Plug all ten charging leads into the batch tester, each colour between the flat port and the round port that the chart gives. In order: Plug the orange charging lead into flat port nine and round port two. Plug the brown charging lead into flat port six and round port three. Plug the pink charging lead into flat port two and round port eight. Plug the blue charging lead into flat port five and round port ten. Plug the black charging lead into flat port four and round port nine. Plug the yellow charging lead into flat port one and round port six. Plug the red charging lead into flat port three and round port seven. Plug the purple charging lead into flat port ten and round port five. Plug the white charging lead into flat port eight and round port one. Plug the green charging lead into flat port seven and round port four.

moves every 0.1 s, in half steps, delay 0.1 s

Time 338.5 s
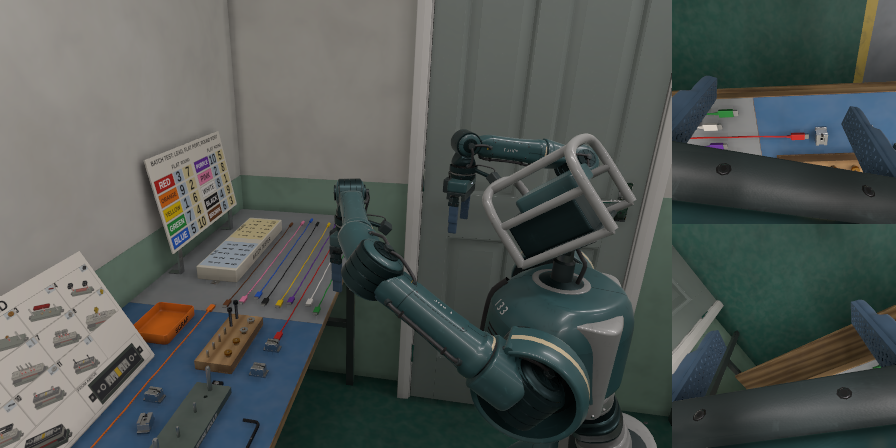C520 R577611550500600499453499412110e651570553 L503630509500600500453500412110e510586435

hold
R500498500 L500498500
R500490500e500490500 L500490500e500490500
R500480500e500478500 L500480500e500478500
R500472500e500470500 L500470500e500470500
R500464500e500464500 L500462500e500464500
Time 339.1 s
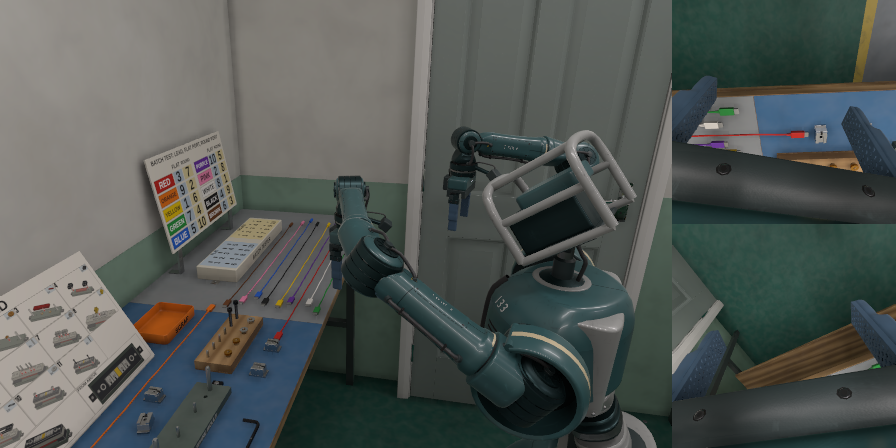C520 R577609550500600499453499412110e651568553 L503628509500600500453500412110e510584435

R500454500e500458500 L500454500e502458501
R500448500e499456497 L500448500e504454501
R500454500e499458497 L500454500e502458501
R500460500e500460500 L500462500e500462500
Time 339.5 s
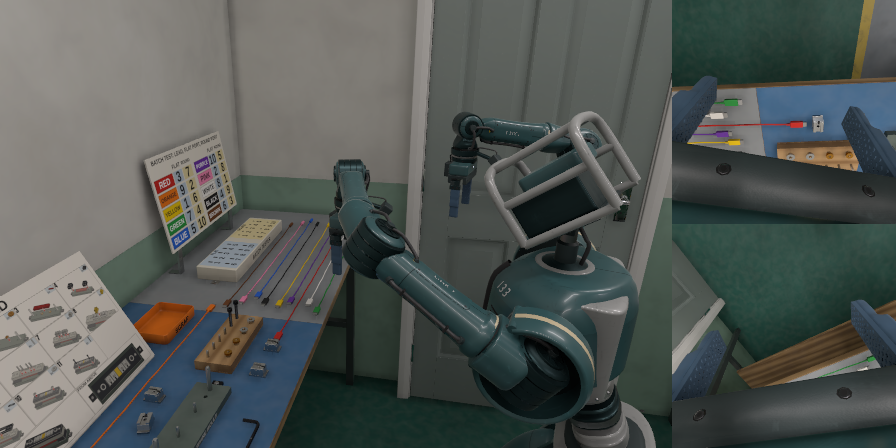C520 R577597550500600499453499412110e650557553 L503616509500600500453500412110e511573436

R500460500e500460500 L500462500e498462499
R500460500e500460500 L500460500e500460500
R500462500e500462500 L500462500e500460500
R500464500e499462502 L500464500e500462500
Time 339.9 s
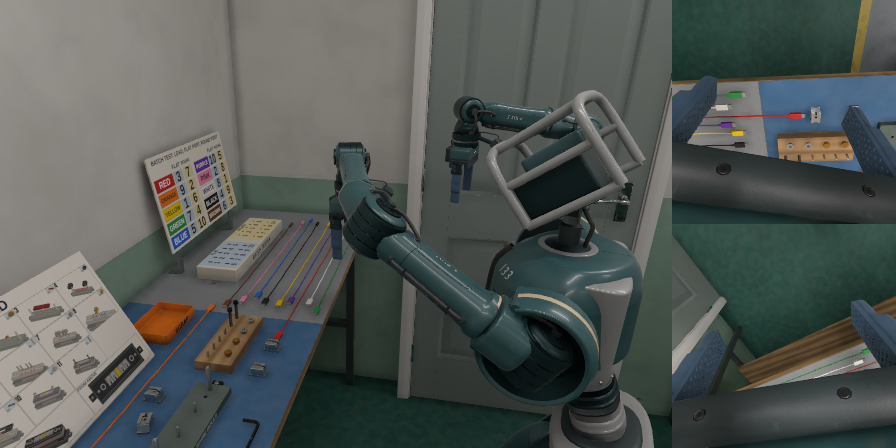C520 R577589550500600499453499412110e650550553 L503609509500600500453500412110e510566436

R500462500e500460500 L500460500e500460500
R500462500e500460500 L500460500e500460500
R500460500e500460500 L500460500e500460500
R500460500e499460502 L500462500e500460500
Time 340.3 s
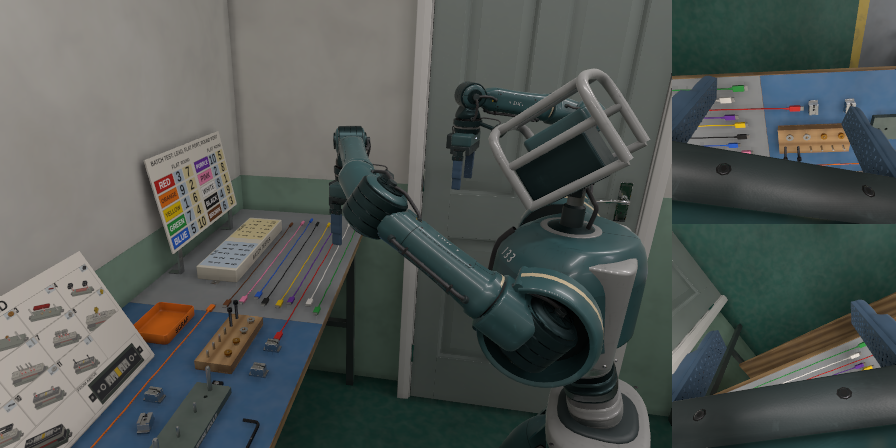C520 R577581550500600499453499412110e650541553 L503600509500600500453500412110e510557436

R500460500e500460500 L500460500e500460500
R500458500e500460500 L500458500e500460500
R500458500e500460500 L500458500e500460500
R500460500e500460500 L500460500e500460500
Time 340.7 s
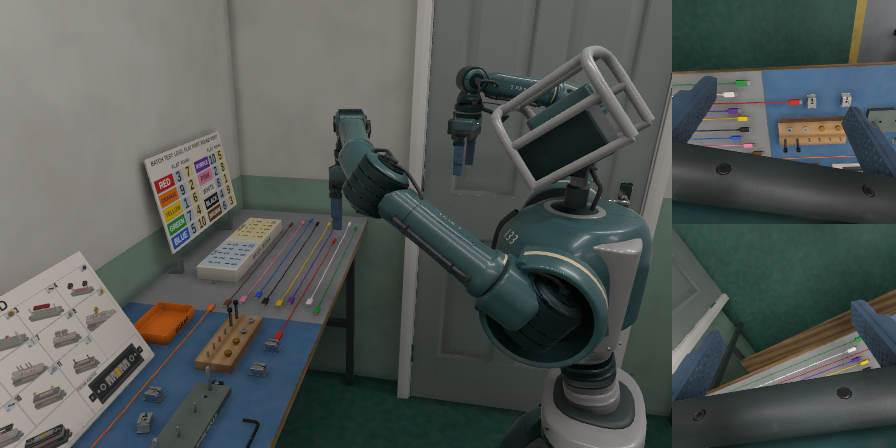C520 R577572550500600499453499412110e650532553 L503591509500600500453500412110e510548436

R500462500e500460500 L500462500e500462500
R500464500e500462500 L500464500e500462500
R500464500e500462500 L500464500e500462500
R500462500e500462500 L500462500e500462500
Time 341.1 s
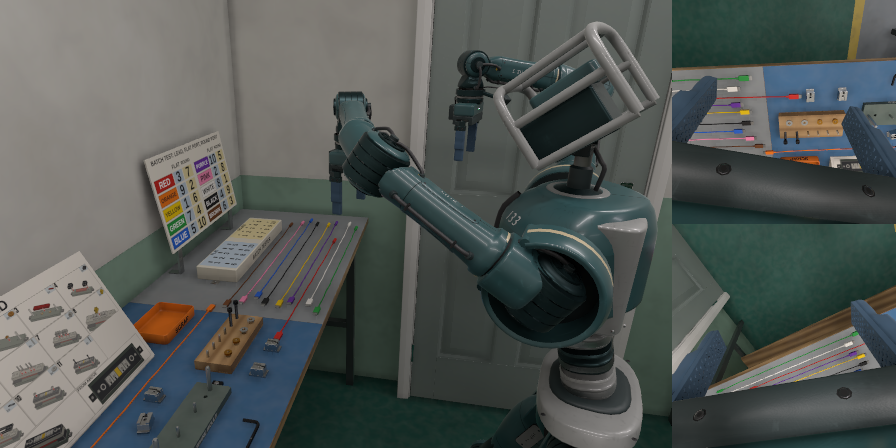C520 R577563550500600499453499412110e650524553 L503582509500600500453500412110e510540436

R500462500e500462500 L500462500e500462500
R500464500e499462502 L500464500e498462499
R500470500e501462503 L500470500e496462499
R500478500e501468503 L500478500e496470499
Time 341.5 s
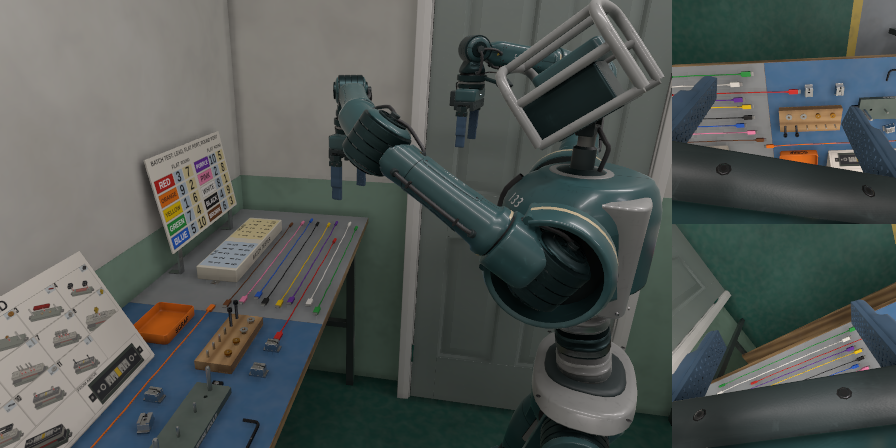C520 R577555550500600499453499412110e650515553 L503574509500600500453500412110e510531436

R500486500e501482503 L500486500e498482499
hold
hold
L500500500
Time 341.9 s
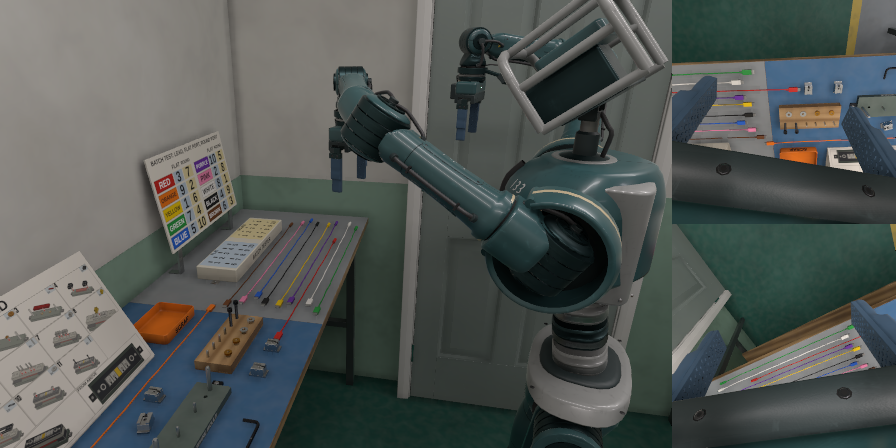C520 R577552550500600499453499412110e651511554 L503571509500600500453500412110e510527435

hold
L504500506503498497500
L508502512507496492500
L511504515511496489500e497500492
L516504519516494487500e495498490
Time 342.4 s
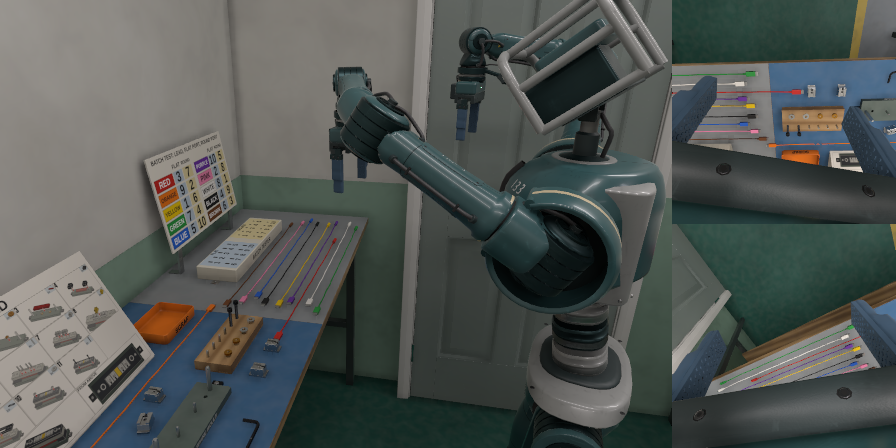C520 R577552550500600499453499412110e651511554 L504571510503600503454504411110e509527435

L522500526520490482500e494502487
L526498532522486476500e492506488
L528494539526482471500e489506485
L531490542527480468500e488506482
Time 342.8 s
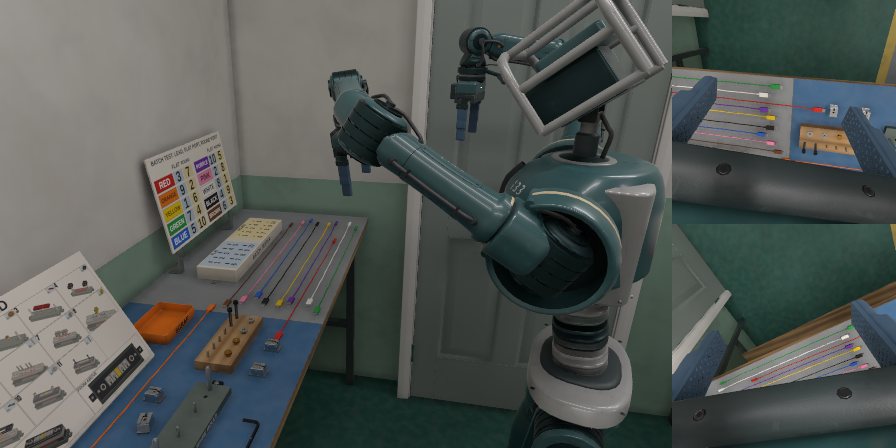C520 R577552550500600499453499412110e651511553 L508571516515597517463522410110e508528433

L530482544529476464500e488506480
L529472548531472458500e487508478
L522462549533466453500e485510473
L513452550533462448500e485510473
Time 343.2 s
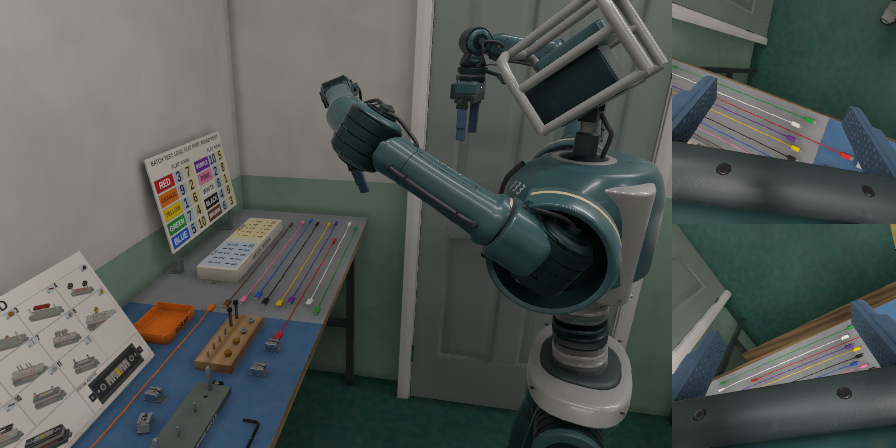C520 R577552550500600499453499412110e651511553 L515568526535583543489549413110e506529429

L498442549532456446500e484512470
L483436545531452441500e484512468
L466434538529448436500e485514466
L443436531526444433500e485514466
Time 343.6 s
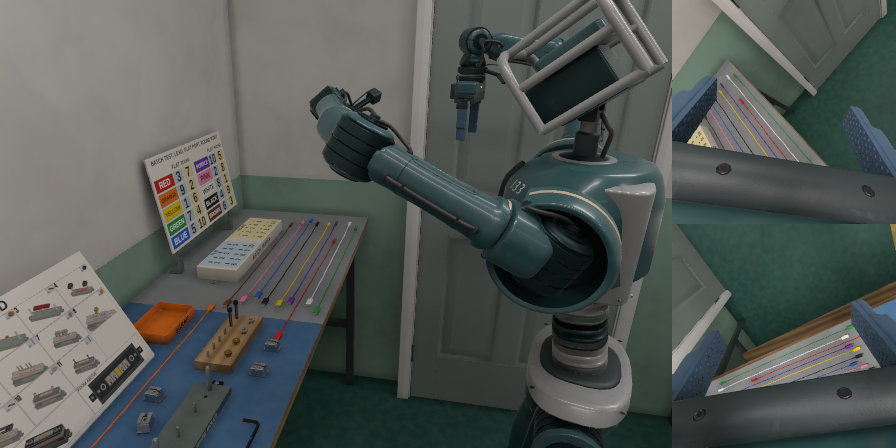C520 R577552550500600499453499412110e651511554 L515556537543552574540562433110e502531422

L420442523526442428500e486516465
L399452510523438425500e488516465
L384468496518436426500e488516465
L371488480514434424500e488516463
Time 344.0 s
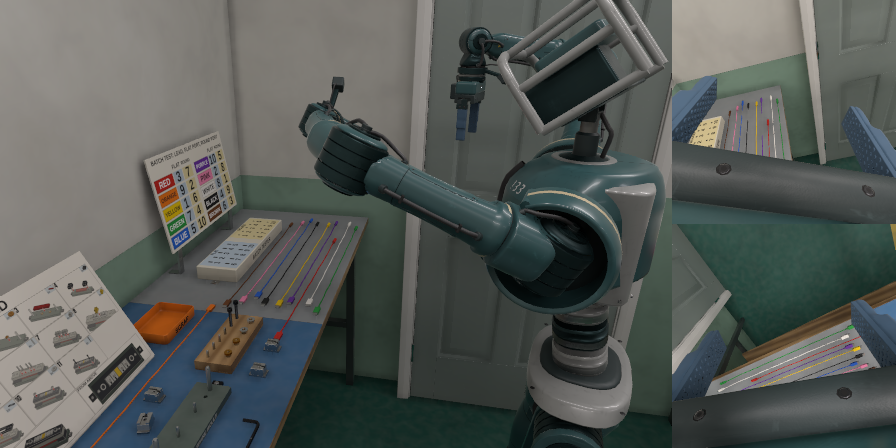C520 R577552550500600499453499412110e651511553 L498543541522516596590535473110e500535415

L364512464512432423500
L363536449509430422500
L368560432505430425500e492516465
L381580415500430427500e492520465
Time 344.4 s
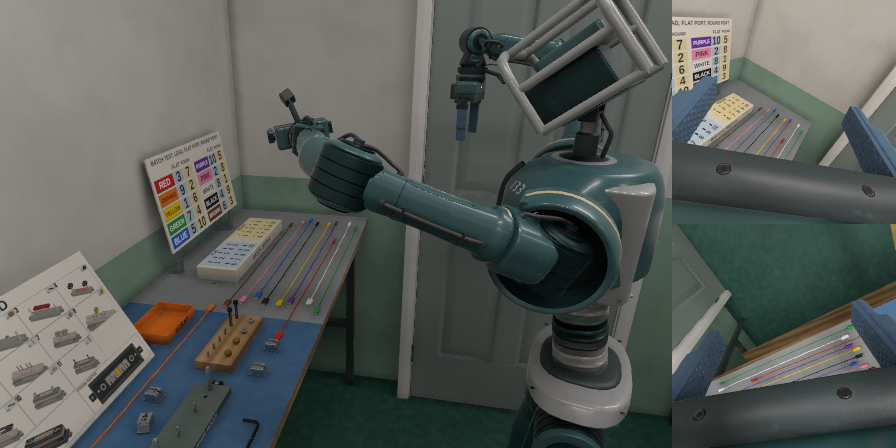C520 R577552550500600499453499412110e651511553 L468546533476507597594478525110e498538407

L398602403497430426500
L419612394494432431500
L441618385491434434500
L463622379488436437500
